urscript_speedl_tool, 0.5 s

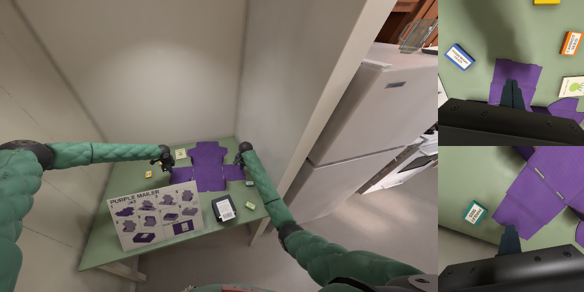R 167 828 684, 0 100 7, -82 -4 57, 0. L -337 818 649, 0 100 9, -4 -9 99, 0. Base. Head -5 41. Camera 913, 0 67 74, 100 0 0

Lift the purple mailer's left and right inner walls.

speedl(in_tool([-0.033, -0.015, 0.032, 0.04, 0.04, 0.71]), a=5) # right
rq_move(255) # right
speedl(in_tool([0.053, 0.023, 0.037, 0.07, 0.01, 0.00]), a=5) # left
rq_move(243) # left
set_base([0.000, 0.000, 0.000])
set_head([0.00, 0.00])
